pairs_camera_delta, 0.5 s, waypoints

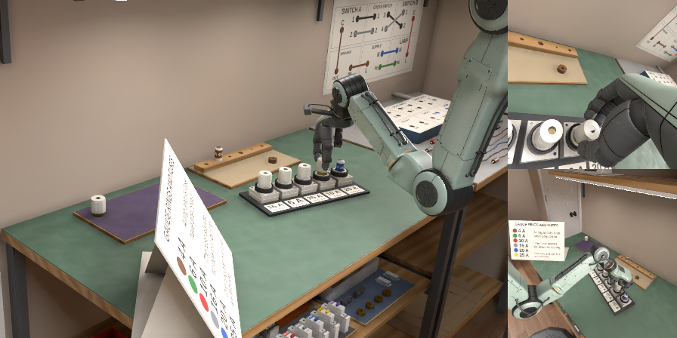R 189 -26 1766, -7 92 38, -6 -39 92, 36, tips 19 27 149, 31 82 150, 8 84 150, -14 52 67. Base. Camera 723, 8 -92 -38

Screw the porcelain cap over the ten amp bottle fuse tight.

position x=+0 y=-1 z=+0 rotation rx=+3.3 ry=-36.5 rz=-14.7 grip=-1 thumb thumb_x=+1 thumb_y=+1 thumb_z=+0 index index_x=+0 index_y=+2 index_z=+0 middle middle_x=+0 middle_y=+0 middle_z=+0 ring ring_x=+1 ring_y=-3 ring_z=+12 | base forward=+0 left=+0 turn_left=+0.0
